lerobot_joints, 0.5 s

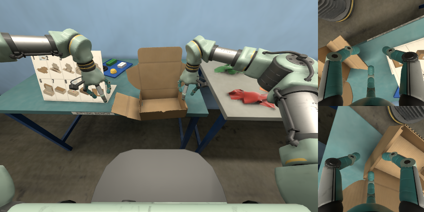R joints 99 28 -96 82 -117 108 104, 564 -150 94, 0 1 -100, -9 100 1, 60, tips 0 -38 147, 33 19 146, -32 19 146. L joints 122 44 -126 95 -95 92 109, 512 293 125, 0 0 -100, -9 100 0, 61, tips 0 39 147, 33 -19 146, -33 -19 146. Torso joints 255. Base. Head 0 47. Camera 102 1 490, 68 0 -73, 0 -100 0
{"right_j1.pos": 98.9, "right_j2.pos": 27.6, "right_j3.pos": -95.7, "right_j4.pos": 82.0, "right_j5.pos": -116.7, "right_j6.pos": 108.2, "right_j7.pos": 104.2, "right_grip.pos": 42, "right_thumb_x.pos": 0.0, "right_thumb_y.pos": -38.0, "right_thumb_z.pos": 146.8, "right_index_x.pos": 33.0, "right_index_y.pos": 19.1, "right_index_z.pos": 145.9, "right_middle_x.pos": -32.3, "right_middle_y.pos": 18.8, "right_middle_z.pos": 146.2, "left_j1.pos": 122.1, "left_j2.pos": 43.7, "left_j3.pos": -125.7, "left_j4.pos": 95.0, "left_j5.pos": -95.4, "left_j6.pos": 91.8, "left_j7.pos": 109.5, "left_grip.pos": 43, "left_thumb_x.pos": 0.0, "left_thumb_y.pos": 39.1, "left_thumb_z.pos": 146.5, "left_index_x.pos": 33.2, "left_index_y.pos": -19.5, "left_index_z.pos": 146.4, "left_middle_x.pos": -33.3, "left_middle_y.pos": -19.3, "left_middle_z.pos": 146.4, "t1.pos": 255.2, "forward.pos": 0.0, "left.pos": 0.0, "turn_left.pos": 0.0, "pan.pos": 0.1, "tilt.pos": 47.1}

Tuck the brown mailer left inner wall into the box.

{"right_j1.pos": 97.9, "right_j2.pos": 27.3, "right_j3.pos": -96.4, "right_j4.pos": 81.7, "right_j5.pos": -117.3, "right_j6.pos": 107.6, "right_j7.pos": 104.5, "right_grip.pos": 44, "right_thumb_x.pos": 0.0, "right_thumb_y.pos": -37.3, "right_thumb_z.pos": 147.1, "right_index_x.pos": 30.0, "right_index_y.pos": 21.2, "right_index_z.pos": 148.0, "right_middle_x.pos": -36.2, "right_middle_y.pos": 22.7, "right_middle_z.pos": 148.3, "left_j1.pos": 115.2, "left_j2.pos": 39.0, "left_j3.pos": -124.2, "left_j4.pos": 97.0, "left_j5.pos": -96.4, "left_j6.pos": 84.4, "left_j7.pos": 120.1, "left_grip.pos": 44, "left_thumb_x.pos": 0.0, "left_thumb_y.pos": 39.3, "left_thumb_z.pos": 146.6, "left_index_x.pos": 33.5, "left_index_y.pos": -19.7, "left_index_z.pos": 146.5, "left_middle_x.pos": -33.6, "left_middle_y.pos": -20.0, "left_middle_z.pos": 146.5, "t1.pos": 255.2, "forward.pos": 0.0, "left.pos": 0.0, "turn_left.pos": 0.0, "pan.pos": 0.1, "tilt.pos": 47.1}
